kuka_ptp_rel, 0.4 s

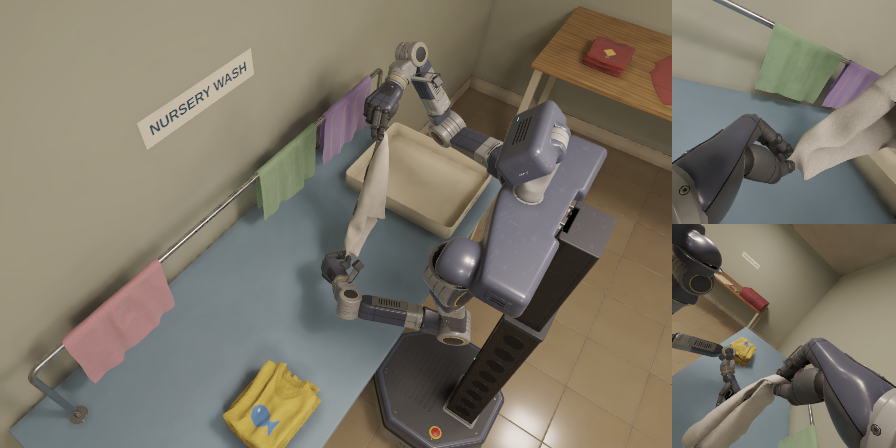R joints 20 81 -25 78 105 -101 -30, 452 -44 1325, -3 42 -91, -6 91 42, 0, tips 14 35 126, 23 47 125, 8 49 126, -10 43 56, -22 41 51. L joints 65 -12 -40 102 58 -72 -12, 439 107 927, 10 -85 -52, -99 -8 -7, 0, tips 14 -35 125, 24 -49 125, 5 -49 126, -10 -43 56, -22 -42 51. Torso joints 649. Base. Camera -19 852 2218, 34 -51 -79, -81 -58 3

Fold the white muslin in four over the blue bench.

R: PTP_REL {A1 6.13, A2 -4.26, A3 0.94, A4 8.45, A5 -3.72, A6 1.71, A7 5.85}
L: PTP_REL {A1 0.14, A2 8.66, A3 1.92, A4 6.76, A5 -1.90, A6 -6.95, A7 3.37}
